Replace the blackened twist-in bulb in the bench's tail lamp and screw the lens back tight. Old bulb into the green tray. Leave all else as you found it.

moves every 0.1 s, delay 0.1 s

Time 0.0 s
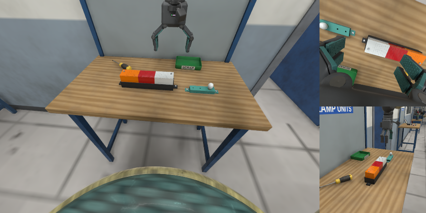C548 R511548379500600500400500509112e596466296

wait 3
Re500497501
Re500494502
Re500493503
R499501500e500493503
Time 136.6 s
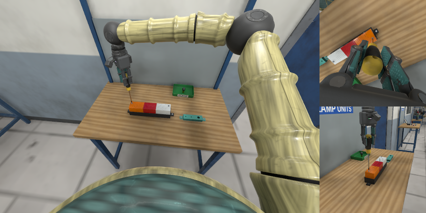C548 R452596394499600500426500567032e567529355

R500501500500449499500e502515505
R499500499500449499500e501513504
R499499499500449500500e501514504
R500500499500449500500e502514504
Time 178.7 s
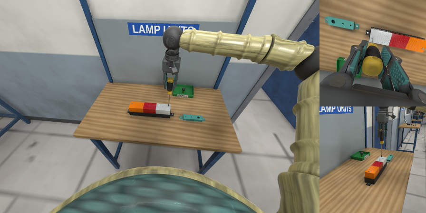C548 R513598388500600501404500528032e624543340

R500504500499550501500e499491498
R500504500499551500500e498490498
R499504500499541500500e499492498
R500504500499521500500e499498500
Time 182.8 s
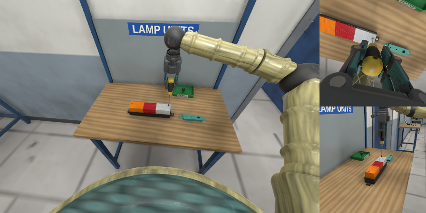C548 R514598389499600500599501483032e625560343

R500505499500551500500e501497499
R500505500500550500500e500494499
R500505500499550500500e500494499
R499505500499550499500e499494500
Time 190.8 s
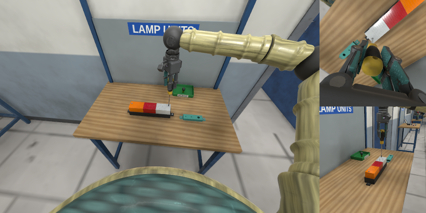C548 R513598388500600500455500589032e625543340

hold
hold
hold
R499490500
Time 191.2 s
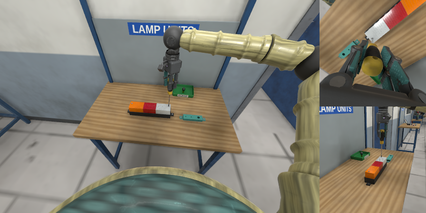C548 R513598389500600500453500588032e624543340

R497480502501498499500e496492500
R486478509501492498500e483492508
R474485517501485497500e469493516
R463495526503479496500e459495521
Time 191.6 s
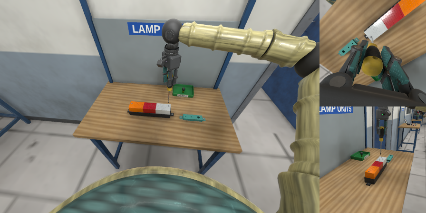C548 R509591392501600501445500584032e617539344

R457502530504475496500e453500523
R455503531504473496500e452501521
R455503532505473497500e451501519
R455503532506473498500e454502516
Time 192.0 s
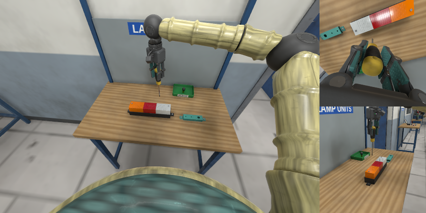C548 R491591404506600507418501558032e596539353

R455503532506473498500e456502513
R455503532506473498500e456505512
R454503532507473499500e458506510
R455504532507473500500e461507508
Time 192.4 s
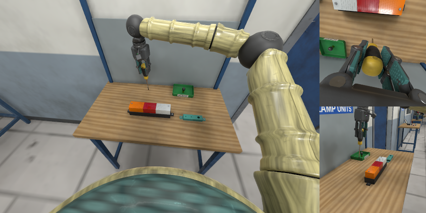C548 R471593418504599516402501520032e576541358

R455503532507473500500e461509507
R455503532507473501500e461511506
R454503532506473501500e460512504
R454503532506473502500e458514504
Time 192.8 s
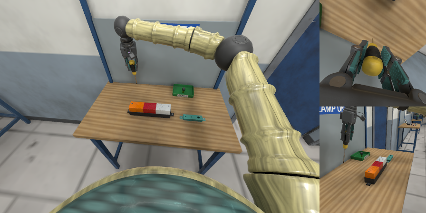C548 R451594432495597524402500479032e557546360

R454503531507473503500e459515503
R455503531507473503500e457518501
R457506530507474504500
R467517522508478506500
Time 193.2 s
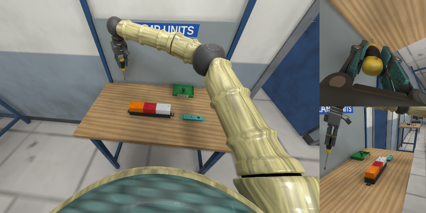C548 R431596445481595526419500442032e538553360

R481531512510484508500e508529505
R499541500511491510500e538533508
R512547491511496512500e559534507
R516549485510499512500e560533504
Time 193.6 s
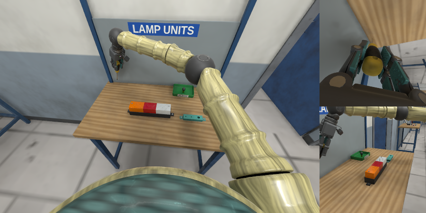C548 R424607449466588533431501427032e543562362

R516547484508499510507
R516539483501499502500
R517530484493500494500e508510500
R516526484489501489500e494505501
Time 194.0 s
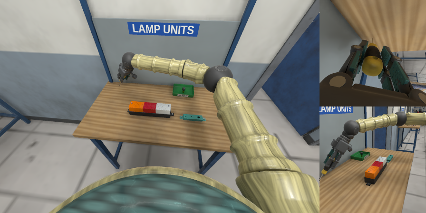C548 R431628442457581540432500426033e563574363

R515526486487500486500e488501500
R514526487486500485500e482501500
R512525489487500486500e477502501
R509524490488500487500e475501500
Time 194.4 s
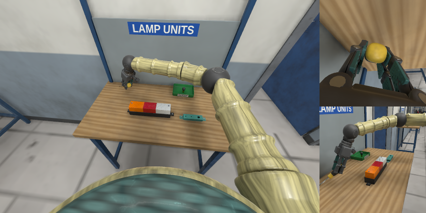C548 R438640436473593524432500426033e557575363

R509524492488501487500e474506499
R507521494490500489500
R506523494491500490500
R505517496491500490500
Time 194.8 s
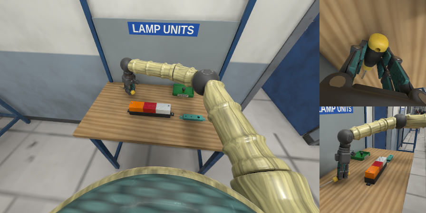C548 R441649433490599509432500426033e547577363

R503517495492500491500
R502510497
hold
R502500500499500499500
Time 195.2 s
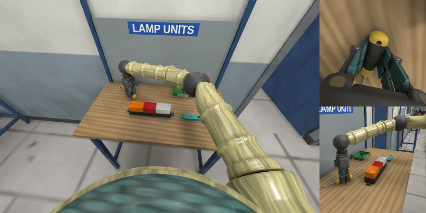C548 R443655431499600501432500426033e541579362

hold
hold
R499500500500500500522
hold
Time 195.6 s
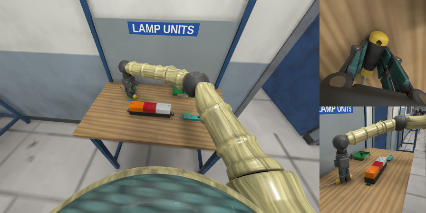C548 R443655432500600500432500426032e540579362

hold
hold
R500498499500500500521
R500490500
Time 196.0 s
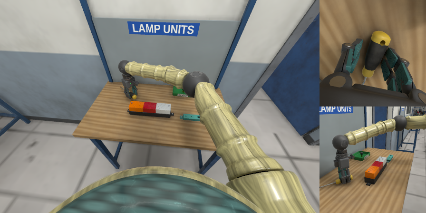C548 R443655432500600500432500426058e540579362

R500478500e504491500
R500464500e503485501
R500454499e503477501
R500449500e502472500
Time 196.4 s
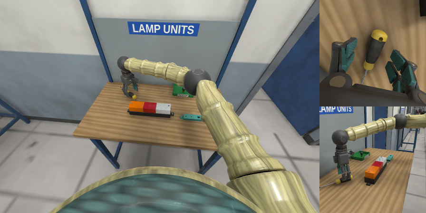C548 R443646431500600500432500426075e541575362

R500452499e500474500
R500463500e500482499
R500474501
R500487500
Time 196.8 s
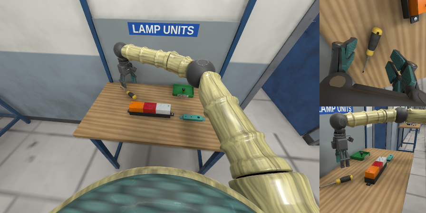C548 R443626432500600500432500426075e542564362

hold
hold
hold
hold
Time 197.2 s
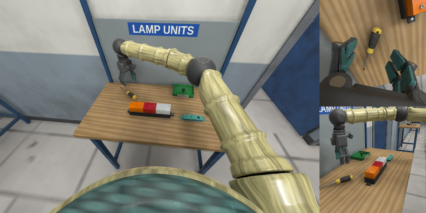C548 R443624432500600500432500426075e542563362

hold
hold
hold
hold
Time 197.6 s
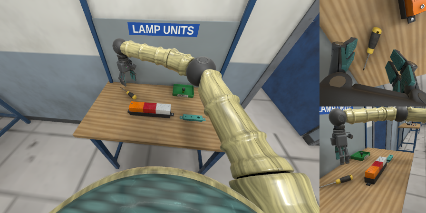C548 R443624432500600500432500426075e542563362

hold
hold
hold
hold
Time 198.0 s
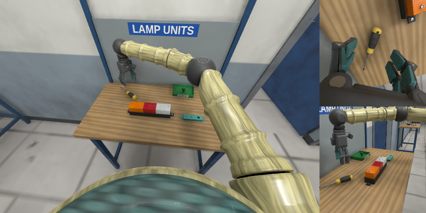C548 R443624432500600500432500426075e542563362

done
